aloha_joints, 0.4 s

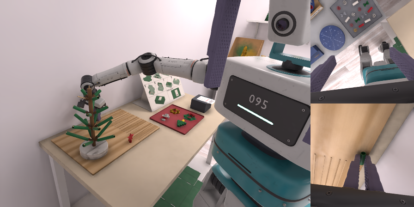R joints 85 62 -115 47 -93 72 129, 425 -696 27, -16 -32 -93, 66 -74 14, 11. L joints 158 22 -118 82 150 -104 52, 352 121 502, 0 0 -100, 0 -100 0, 128. Torso joints 376. Base. Camera 544 249 581, -41 -80 -43, -91 42 8
[2.765, 0.382, -2.062, 1.436, 2.614, -1.819, 0.903, 1.00, 1.485, 1.090, -2.006, 0.829, -1.624, 1.254, 2.251, 0.09, 0.376, 0.000, 0.000, 0.000]

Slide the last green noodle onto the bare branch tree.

[2.764, 0.382, -2.062, 1.437, 2.614, -1.819, 0.903, 1.00, 1.592, 1.113, -1.971, 0.879, -1.621, 1.382, 2.239, 0.00, 0.376, 0.000, 0.000, 0.000]
